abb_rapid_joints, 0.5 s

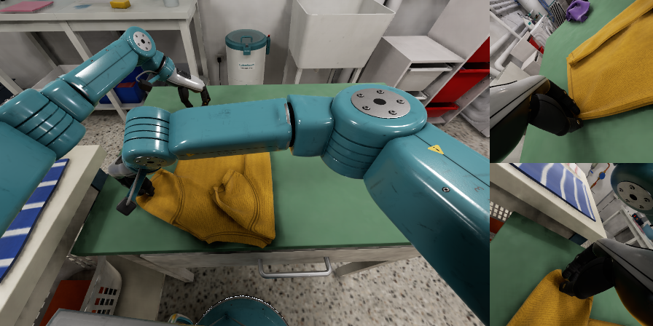R joints 102 -17 -95 82 -112 53 -146, 390 258 836, 0 0 -100, 29 96 0, 8, tips 15 35 125, 21 56 126, 4 59 125. L joints 92 27 -65 43 98 -72 -57, 693 210 836, 0 -1 -100, -40 92 -1, 7, tips 15 -36 125, 21 -58 125, 4 -58 125. Torso joints 174. Base. Head 6 53. Camera 202 7 1218, 60 6 -80, 10 -100 0
T_ROB_R: MoveAbsJ [101.7,-17.1,-94.8,82.1,-112.1,53.4,-146.3], vmax, fine, tool0;
T_ROB_R: g_MoveTo 7.7;
T_ROB_R: Set_thumb [14.7,34.5,125.0];
T_ROB_R: Set_index [21.1,55.9,126.1];
T_ROB_R: Set_middle [4.4,58.6,125.3];
T_ROB_L: MoveAbsJ [91.7,26.6,-64.6,43.4,98.5,-72.4,-56.7], vmax, fine, tool0;
T_ROB_L: g_MoveTo 6.9;
T_ROB_L: Set_thumb [15.2,-36.1,124.6];
T_ROB_L: Set_index [21.0,-58.0,125.2];
T_ROB_L: Set_middle [4.0,-58.1,125.0];
Set_torso [174.2];
Set_base [0.0,0.0,0.0];
Set_head [5.6,52.7];

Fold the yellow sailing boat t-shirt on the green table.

T_ROB_R: MoveAbsJ [101.5,-16.5,-95.1,82.9,-112.7,53.2,-145.7], vmax, fine, tool0;
T_ROB_R: g_MoveTo 0.0;
T_ROB_R: Set_thumb [15.5,37.1,124.7];
T_ROB_R: Set_index [21.2,48.0,124.8];
T_ROB_R: Set_middle [4.3,48.7,125.8];
T_ROB_L: MoveAbsJ [91.7,25.9,-64.7,42.6,98.1,-72.3,-56.9], vmax, fine, tool0;
T_ROB_L: g_MoveTo 0.0;
T_ROB_L: Set_thumb [14.9,-45.6,124.9];
T_ROB_L: Set_index [21.1,-48.8,125.1];
T_ROB_L: Set_middle [4.0,-49.8,125.1];
Set_base [0.0,0.1,0.0];
